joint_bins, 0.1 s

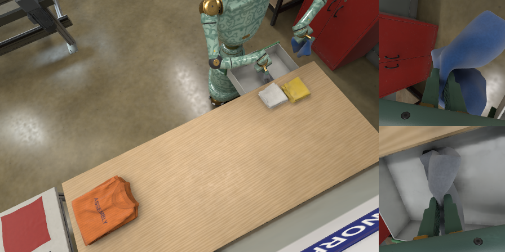R joints 49 18 -74 98 78 -89 98, 385 29 835, 1 35 -94, -1 -94 -35, 9. L joints 70 62 -101 123 94 -132 116, 335 398 889, 1 62 -79, -1 -79 -62, 9. Torso joints 367. Base. Camera 1032 -762 2189, -36 8 -93, 44 89 -9

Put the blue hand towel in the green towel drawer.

125 132 129 128 127 132 123 11 128 128 128 128 128 128 128 13 128 128 128 128
